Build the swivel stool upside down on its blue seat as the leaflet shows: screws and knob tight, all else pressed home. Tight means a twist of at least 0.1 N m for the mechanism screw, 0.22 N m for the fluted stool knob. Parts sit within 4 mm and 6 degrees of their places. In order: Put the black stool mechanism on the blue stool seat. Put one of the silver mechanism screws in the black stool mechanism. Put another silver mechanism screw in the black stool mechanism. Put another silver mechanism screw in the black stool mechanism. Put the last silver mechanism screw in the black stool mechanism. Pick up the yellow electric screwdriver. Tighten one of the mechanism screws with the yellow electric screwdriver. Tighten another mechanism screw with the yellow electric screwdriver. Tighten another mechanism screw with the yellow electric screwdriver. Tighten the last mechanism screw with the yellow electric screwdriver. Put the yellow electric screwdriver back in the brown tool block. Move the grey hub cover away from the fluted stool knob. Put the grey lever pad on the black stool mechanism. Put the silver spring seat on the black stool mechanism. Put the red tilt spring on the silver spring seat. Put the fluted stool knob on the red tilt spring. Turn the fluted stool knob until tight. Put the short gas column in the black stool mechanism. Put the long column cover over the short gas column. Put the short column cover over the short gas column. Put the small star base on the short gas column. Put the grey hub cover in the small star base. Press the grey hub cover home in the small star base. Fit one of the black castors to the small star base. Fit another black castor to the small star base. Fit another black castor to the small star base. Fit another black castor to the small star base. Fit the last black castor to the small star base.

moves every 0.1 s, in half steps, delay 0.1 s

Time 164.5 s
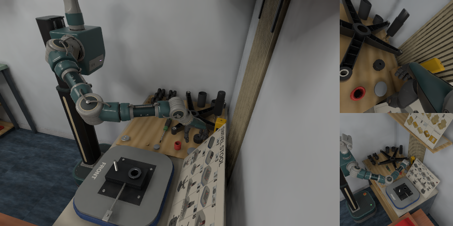C534 R532649416504600492588500547061t515509624i521585625m504585626r488585621l472588609e429597398

Rt500484500i502513501m501514500r501465481l504468494
Rt500482499i502516499m502518500r502458457l507452473
Ri502511498m502515499r502473453l505462454
Rm501508499r501491467l502485461
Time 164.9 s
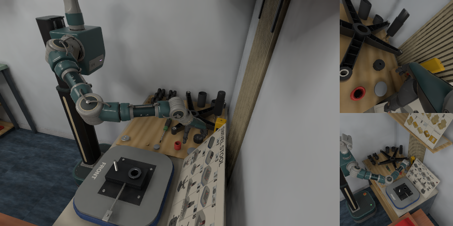C534 R532649416504600492588500547096t515491624i523602625m506601626r489543589l478544593e429597398

Rl500499478
Rt500499500i500501500r500500496l500501495
Rl501500498
Rl501500498
R500510503t500505501i500491501m500494500l500501497
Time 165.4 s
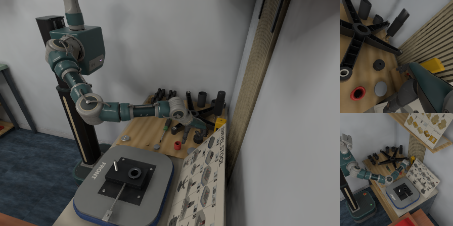C534 R532649416504600492588500547096t515488623i524606624m506606625r490540567l478538562e429597398

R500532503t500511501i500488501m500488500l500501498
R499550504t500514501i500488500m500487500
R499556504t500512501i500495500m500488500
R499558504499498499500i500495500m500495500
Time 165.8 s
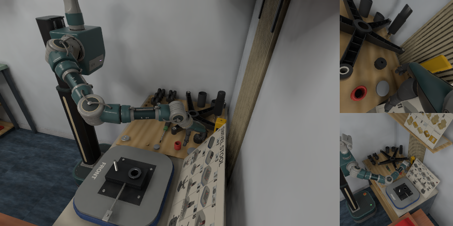C534 R532655416504600492588501547083t515496624i524594625m506595625r490540566l479539560e429600400

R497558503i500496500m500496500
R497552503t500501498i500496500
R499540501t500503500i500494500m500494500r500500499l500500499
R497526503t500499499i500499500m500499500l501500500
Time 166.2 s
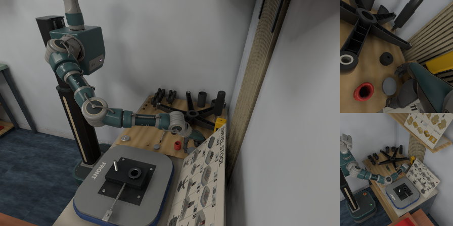C534 R532667416504600492588500548069t515505625i524588625m506589625r490540566l479539560e430605404

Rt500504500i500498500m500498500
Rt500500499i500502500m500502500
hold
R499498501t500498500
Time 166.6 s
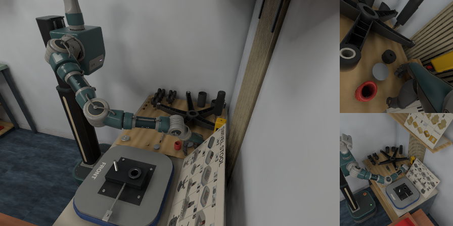C534 R532671416504600492588500548064t515507624i524586625m506586625r490540566l479539559e430606405

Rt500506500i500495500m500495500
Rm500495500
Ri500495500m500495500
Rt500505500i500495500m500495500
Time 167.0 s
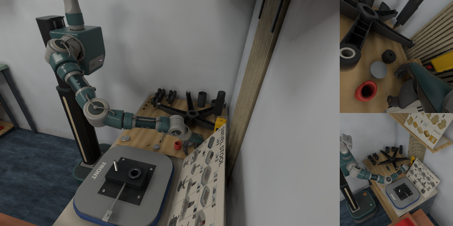C534 R532671416504600492588500548056t515511624i524583625m506583625r490540566l479539559e430606405

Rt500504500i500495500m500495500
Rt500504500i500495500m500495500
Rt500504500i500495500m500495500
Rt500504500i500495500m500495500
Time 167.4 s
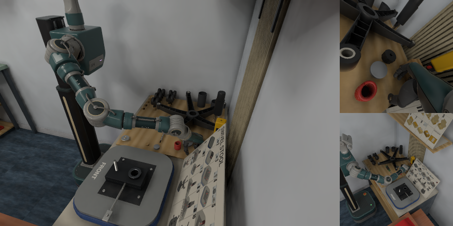C534 R532671416504600492588500548047t515516624i524577625m506578625r490540566l479539559e430606405

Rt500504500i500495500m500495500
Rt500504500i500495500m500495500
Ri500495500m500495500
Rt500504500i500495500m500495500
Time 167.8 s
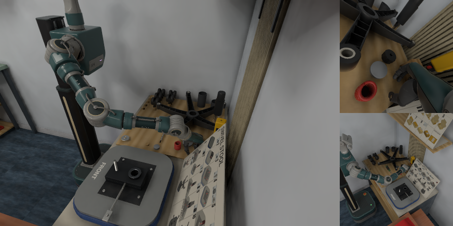C534 R532671416504600492588500548035t515521624i524570625m506571625r490540566l479539559e430606405

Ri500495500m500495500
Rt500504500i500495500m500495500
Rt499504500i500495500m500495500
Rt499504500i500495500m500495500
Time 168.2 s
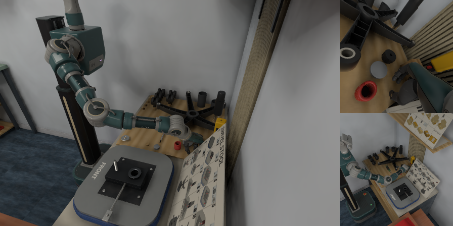C534 R532671416504600492588500548026t516524624i524565625m506565625r490540566l479539559e430606405

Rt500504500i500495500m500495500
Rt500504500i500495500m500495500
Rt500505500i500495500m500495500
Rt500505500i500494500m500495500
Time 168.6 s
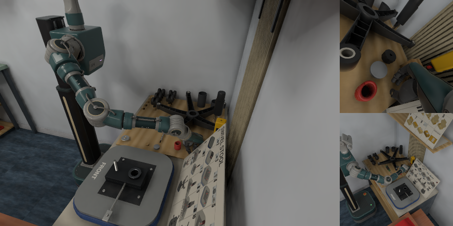C534 R532671416504600492588500548015t515529624i524559626m506559625r490540566l479539559e430606405

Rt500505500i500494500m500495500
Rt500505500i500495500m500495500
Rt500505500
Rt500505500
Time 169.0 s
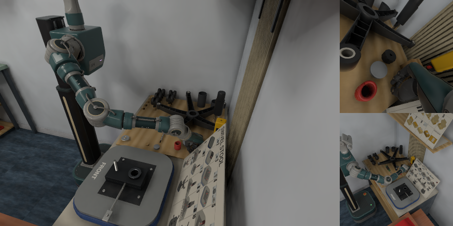C534 R532671416504600492588500548002t515535624i524552626m506553626r490540566l479539559e430606405

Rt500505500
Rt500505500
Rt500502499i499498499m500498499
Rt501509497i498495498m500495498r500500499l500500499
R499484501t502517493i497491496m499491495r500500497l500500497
